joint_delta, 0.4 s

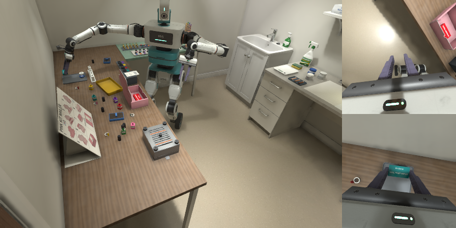R joints 103 74 -121 50 -86 56 -154, 475 -761 89, 27 -30 -91, -75 -66 0, 74. L joints 82 66 -67 118 -86 95 -119, 422 266 191, 14 -14 -98, 15 -97 16, 36. Torso joints 308. Base. Camera 1764 490 953, -75 -17 -64, -26 96 5

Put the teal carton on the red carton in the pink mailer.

R622598525768324632681497 B500500500
